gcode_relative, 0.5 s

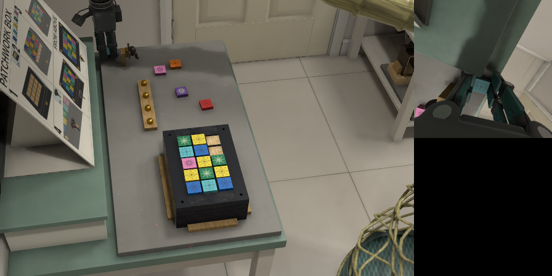R 1056 -257 841, 0 0 -100, 44 -90 0, 29. Camera 612 1012 1916, 8 -67 -74, -99 -15 3

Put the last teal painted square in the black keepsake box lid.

G91 G1 X0.5 Y0.0 Z22.1 A0.0 B0.0 C0.0 S26.7
